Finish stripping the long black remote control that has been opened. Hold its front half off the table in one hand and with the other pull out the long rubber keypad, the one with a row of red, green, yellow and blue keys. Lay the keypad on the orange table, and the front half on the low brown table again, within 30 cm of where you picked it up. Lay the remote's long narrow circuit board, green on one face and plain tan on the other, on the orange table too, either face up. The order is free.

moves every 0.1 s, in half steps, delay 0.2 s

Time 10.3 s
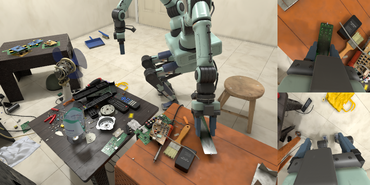C538 R465634536500600500490500599094e508535583 L558645360500585447400500500045e560547451

L500520500
hold
hold
L500504500502500499512
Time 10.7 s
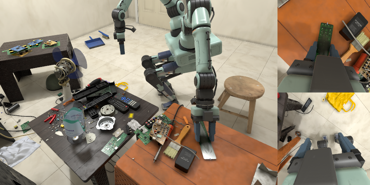C538 R465634536500600500490500599094e508535583 L558649359500584446400500500045e560552448

hold
hold
hold
L501500502
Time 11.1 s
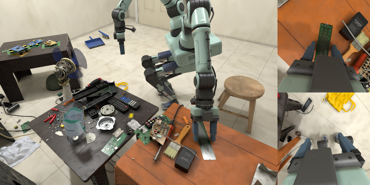C538 R465634536500600500490500599094e508535583 L558649359500585447400500500057e559552448

L501478502
L499452504
L499418515
L491406533500502500538
L458416555502510499500
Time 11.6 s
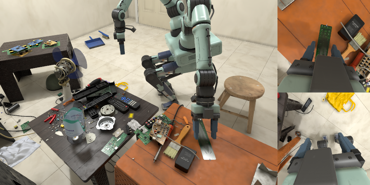C538 R465634536500600500490500599094e508535583 L558645360500585447400500500057e559550449

L422440573504518499500
L392466584506526498500
L381482583508528497500
L376490585508528497500
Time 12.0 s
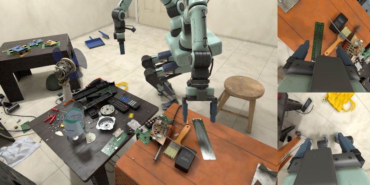C538 R465634536500600500490500599094e508535583 L550631370497585448400501507094e557537459

L375492583508528497500
L374492586507528495500
L376494585507530495500
L376498587508530497500
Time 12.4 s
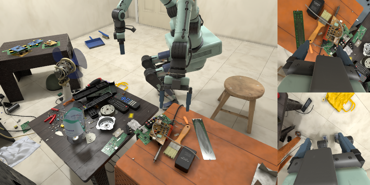C538 R465634536500600500490500599094e508535583 L528629385490588453403502525094e551530468

L379502588506528498500e484492521
L379506588506528498500
L377510589506528498500
L380512590508528497500
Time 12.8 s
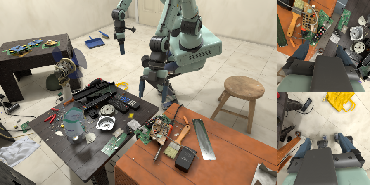C538 R465634536500600500490500599094e508535583 L506628401483590459409502542094e546528473

L380516590508528497500
L382520592508528497500
L382522592506528498500
L382524592506528498500
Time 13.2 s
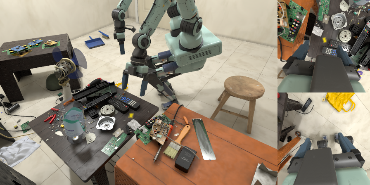C538 R465634536500600500490500599094e508535583 L484631417479591466418502557094e542529475

L382524592506528498500
L386524590506526498500
L391522586506526498500
L411518571504522499500
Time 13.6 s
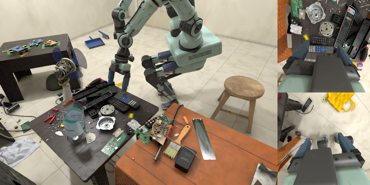C538 R465634536500600500490500599094e508535583 L463635434475593473429501570094e533534475

L434514552504516499500
L464508530
hold
hold
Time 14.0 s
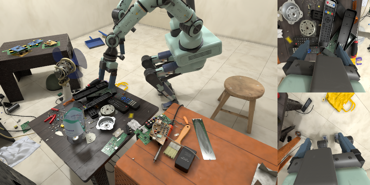C538 R465634536500600500490500599094e508535583 L448638446473594479438500579094e524540477

hold
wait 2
L487518488497500497467
L474536475492500496500
L460556461489500493500
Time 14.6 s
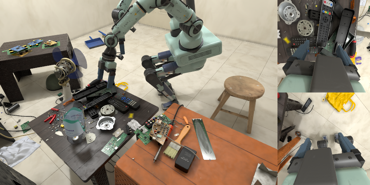C538 R465634536500600500490500599094e508535583 L447638447473594479438500579094e523541477

L457562456487500494500
L461558463490500495500
L472550474492500496500
L481540483496500499500
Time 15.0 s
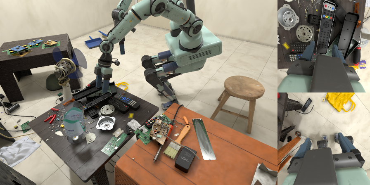C538 R465634536500600500490500599094e508535583 L441646441476594474438506579061e515551476

L487538488
L488536491
L491534493
L494522496
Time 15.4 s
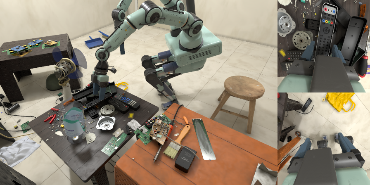C538 R465634536500600500490500599094e508535583 L437654437478593471439510578061e510560476

L497512497
hold
hold
hold
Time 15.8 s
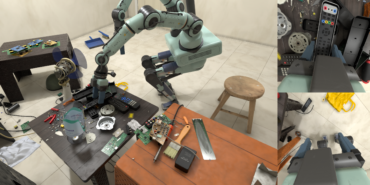C538 R465634536500600500490500599094e508535583 L436659436477593471439510578061e509564475

L500498500500500500494
hold
L500500500500500500494
L500500500
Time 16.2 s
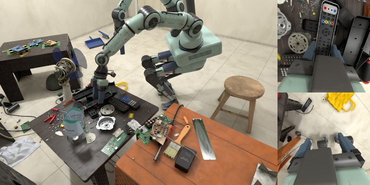C538 R465634536500600500490500599094e508535583 L436659436477593471439510578055e508565475

L500500500500500500494
hold
L500500500500500500494
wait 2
R497500497497494503460 L503472503
R493500492494486506460 L506440504
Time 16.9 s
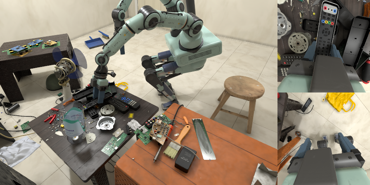C538 R465634536500600500490500599094e508535583 L436659436477593471439510578051e509564475

R488500485490474512460 L509408507501500502500
R484498480486466516474 L510400511505502502500
R480496473484456521500 L515406518519506510500
R478494468482450526500 L517416524532512518500
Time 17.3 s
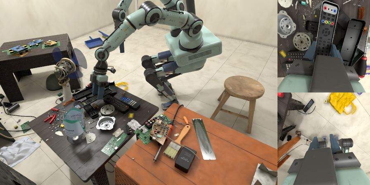C538 R464634535497600497482503598040e508535584 L437651437477593471439509578051e511558476

R477490466481444530500 L522426530549516529500
R478488463482442532500 L522430539562520537500e599476426
R479482465483444534500 L523430545574522541500e599502415
R483478464483444536500 L523426547583524542500
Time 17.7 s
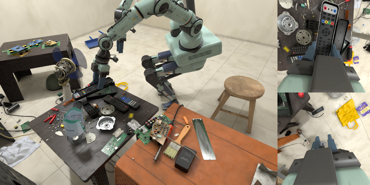C538 R460634529485597484454508588028e508534587 L440635441467594488443491582051e522547471

R485474465486446537500 L524422549589526540500
R488472466487446541500 L524422549592526537500
R490468465488448543500 L526426548594524532500
R491466469488450545500 L525430546595524527500
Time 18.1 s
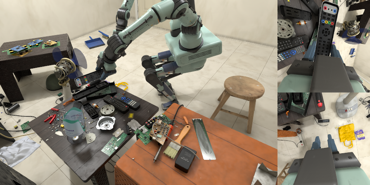C538 R457630523473590467425502566028e508532591 L444623449448578536462442572051e538550457

R495460468488450545500 L527434546597522520500
R498460471491452546500 L528438547597522516500
R501456472492454550500 L526444548599522509500
R503452473491456552500 L526448548598522505500
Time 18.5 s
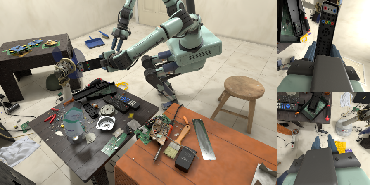C538 R455624517463579450410483540028e511529592 L448610458447535577483407531051e542566447

R506448475492458554500 L526452548598522501500
R507444478493462556500 L527456550598520494500e510590488
R510442481493464558500 L525458551598520488500e522578490
R513440483491466558500 L524462549596520484500
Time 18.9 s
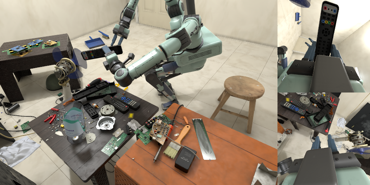C538 R456616512457563435412456515028e520524584 L453600467457482589487404475051e541583444

R514438486492468560500 L522464549594520479500
R517436489493470562500 L522468549591518476500
R523436492495474562500 L521470548587518471500
R524438496494478560500 L521474546580516469500
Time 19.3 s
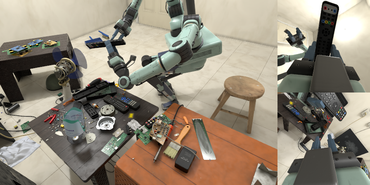C538 R458605509453544423431428501028e526522580 L457593476463437569473437427051e545596443

R523444498493484551500 L519478540569514469500
R520452501494486543500 L517484534556512473500
R515464501494490532500 L511488526541510479500
R511476500497494522500 L507492519527506486500
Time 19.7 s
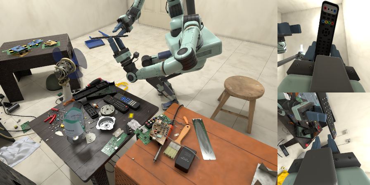C538 R462594508453523415462408496028e530520579 L461588484454418534458486411051e552604442

R506488500498498513500 L503496509514504493500
L501498504
hold
hold
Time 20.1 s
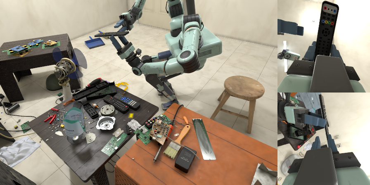C538 R464589508454514413478403496028e531520579 L463586488447418520453509412051e555607442

R488498479500498500500e500508481
R477494459e499514468
R467496444502498499500
R468498446
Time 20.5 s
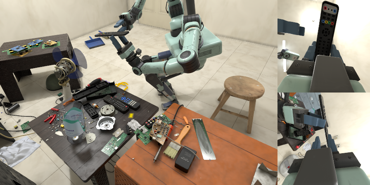C538 R463588507454513412479402496028e531520578 L463586488447418520453510412051e555607442

R471502449
R473504450
R477506453
R479506461
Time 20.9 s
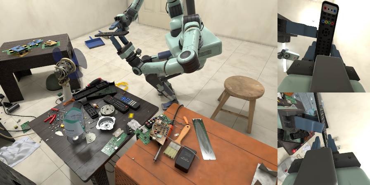C538 R458588497454514412478403495028e530524572 L463586488447418520453510412051e555607442

R487504475
hold
hold
R500500500
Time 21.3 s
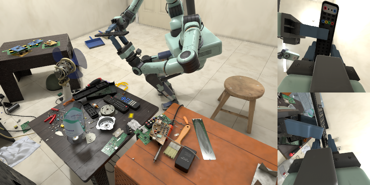C538 R454589490454514412478403495028e528528567 L463586488447418520453510412051e555607442

R500500500500500500497
hold
R500500500500500500497
hold
R500500500500500500497
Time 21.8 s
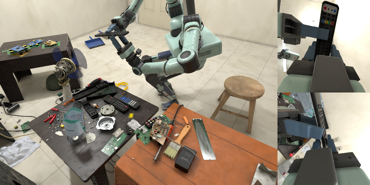C538 R454589490454514412478403495025e528528566 L463586488447418520453510412051e555607442

hold
R500500500500500500497
hold
R500500500500500500497
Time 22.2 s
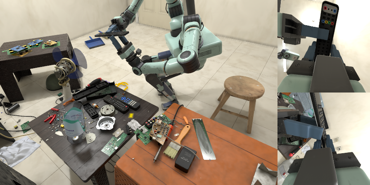C538 R454589490454514412478403495019e528528566 L463586488447418520453510412051e555607442

hold
R502502499500500500497
hold
R502502499502500499497
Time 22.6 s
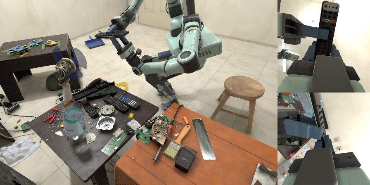C538 R454589490454514412478402496014e528528566 L463586488447418519453510412051e555607442

R500502500502500499497
hold
hold
R500500500495500504506
R498498501488502509515
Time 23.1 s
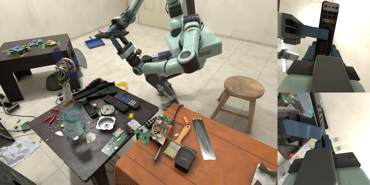C538 R454589490454513412478402496013e528528566 L463586487446418519453511412051e555607442

R495496504481504511500
R489496506477506513500
R474502516483504511500
R454508525
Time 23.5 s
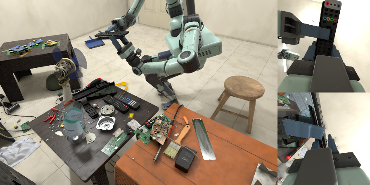C538 R454589491452504412483402504028e527530564 L463586488447418520453510412051e555607442

R438512535e462526501
R433514537e461528504
R431516538
R431514538
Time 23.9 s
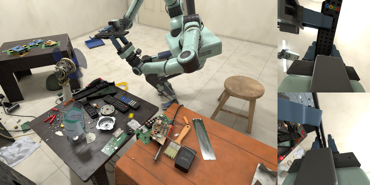C538 R446590495451497413487401510028e522534563 L463586488447418520453510412051e555607442

R433518537
R440520534
R453528528
R465530521
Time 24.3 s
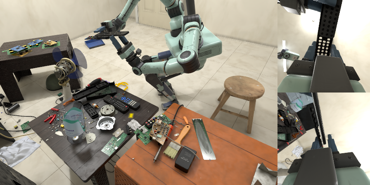C538 R434593502451497413487401510028e514540564 L463586488447418520453510412051e555607442

R483524511
hold
R498502501
hold
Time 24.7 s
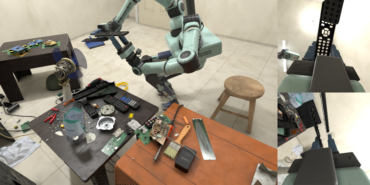C538 R428598505451497413487401510028e508546565 L463586488447418520453510412051e555607442

R500502500500500500497
hold
R502500499500500500497
hold
R500498500500500500497
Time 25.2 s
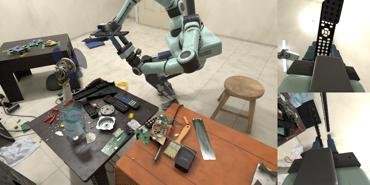C538 R428598505451497413487401510025e508546565 L463586488447418520453510412051e555607442

hold
R500500500500500500497
hold
R500500500500500500497
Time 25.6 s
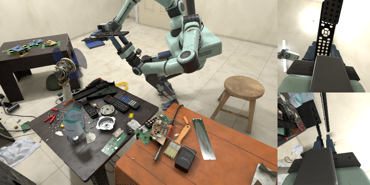C538 R428598505451497413487401510019e508546565 L463586488447418520453510412051e555607442

hold
R500500500500500500497
hold
R500500500500500500497
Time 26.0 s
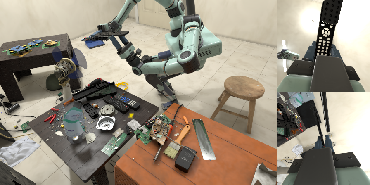C538 R428598505451497413487401510013e508546565 L463586488447418520453510412051e555607442

hold
R500500500500500500497
hold
hold
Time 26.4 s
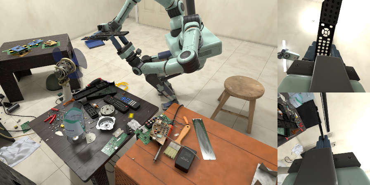C538 R428598505451497413487401510006e508546565 L463586488447418520453510412051e555607442

R500500500500500500506
hold
hold
hold
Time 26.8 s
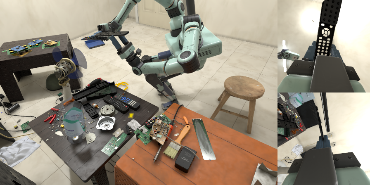C538 R428598505451497413487401510005e508546565 L463586488447418520453510412051e555607442

hold
R486506507 L518480491
R471512515 L535462479498498501500
R459518523 L547456466488498507500
R458518524 L545466458472496517500
R459516523 L538484452454494525500
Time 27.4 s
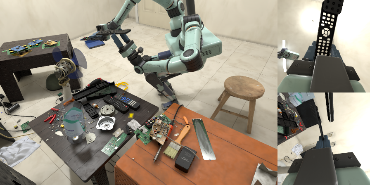C538 R425599507451498413487401510005e507547565 L466582485447418520453509412051e558605440

R466514519 L533496445439492533500
R477508513 L533508439426490535500
L536514434417490536500
L538522433413490536500
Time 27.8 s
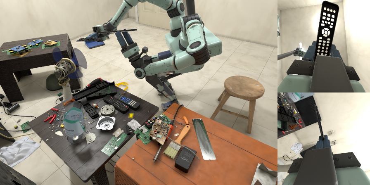C538 R418602511451497413487401510005e502552567 L473579477458419542458476413051e563595438

L537526431412488532500
L535532432410488528500
R503502497 L535538432410486526500
R510512481501498502500 L535544432408486523500
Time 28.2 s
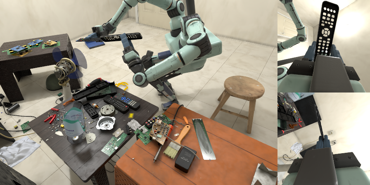C538 R417602511451497413487401510005e501553568 L480583464469445577474427437051e563585438

R519522463501496502500e506518475 L534550430407486519500
R526530448499494504500 L534556430405484513500
R528532443500494506500 L534562430406484511500
R530534442 L535570432405484507500
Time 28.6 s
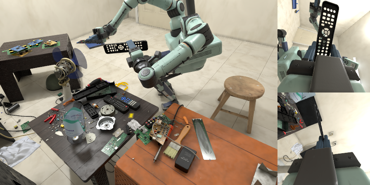C538 R419604507453497412488401510005e502555566 L486592452466491594489401487051e563576440

R530534442502496506500 L535576432406484504500
R528534443502496506500 L535584432404482500500e548408534
R530536442502494506500 L534590430405482496500e548406544
R530536440502494506500 L534596430406480493500
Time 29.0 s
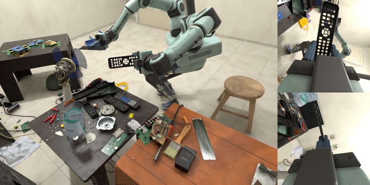C538 R424610497455496411491401509005e503560560 L492604440456542580492410543051e568562443

R530534440502494506500 L532600431407480489500
R530534440500494506500 L533604433410480488500
R528534443500494506500 L530604436414480484500
R530536442 L526600444427482486500
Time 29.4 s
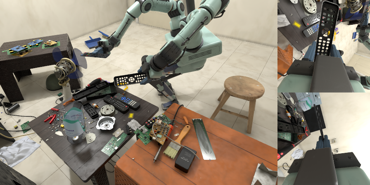C538 R429617486459496409494400507005e504566555 L498622427452579538482448584051e575546451

R528534443501496504500 L517594453440484488500
R530534442502494506500 L505594466459490492500
R528536443502494506500 L491596476475494494500
R530536442502494506500 L482600485
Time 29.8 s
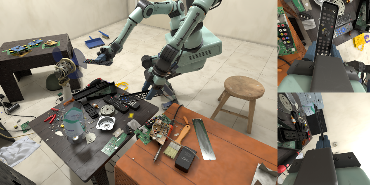C538 R435623476462495408497400507005e506572551 L503640418457590496470490595051e571537457

R530534442500494506500 L480598490
R528532447 L483580493
R524528455499496504500 L489558498
R515518471 L493538498
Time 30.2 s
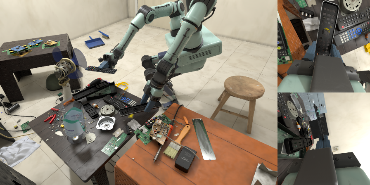C538 R440629465466494406501400506005e508580547 L500657415459590489469497595051e564545451

L498530501
L500518500
hold
hold
